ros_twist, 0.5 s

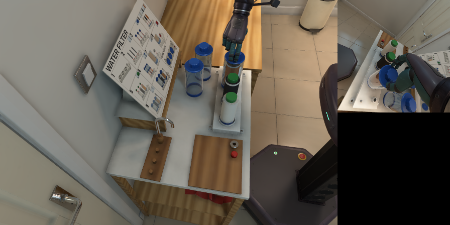R 429 -193 223, 1 0 -100, 19 98 0, 54, tips 15 12 124, 23 81 126, 6 81 125, -10 40 66, -22 39 60. Base. Camera 484 546 868, 19 -54 -82, -98 -20 -9

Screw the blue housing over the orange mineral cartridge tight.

twist: {linear: {x: 0.001, y: 0.000, z: -0.002}, angular: {x: 0.01, y: -0.01, z: 1.52}}
gripper: {position: 0.041}
thumb: {thumb_x: 0.000, thumb_y: 0.013, thumb_z: 0.000}
index: {index_x: -0.001, index_y: -0.016, index_z: 0.000}
middle: {middle_x: 0.002, middle_y: -0.017, middle_z: 0.000}
ring: {ring_x: 0.000, ring_y: 0.000, ring_z: 0.000}
little: {little_x: 0.000, little_y: 0.000, little_z: 0.000}
cmd_vel: {linear: {x: 0.000, y: 0.000}, angular: {z: 0.000}}
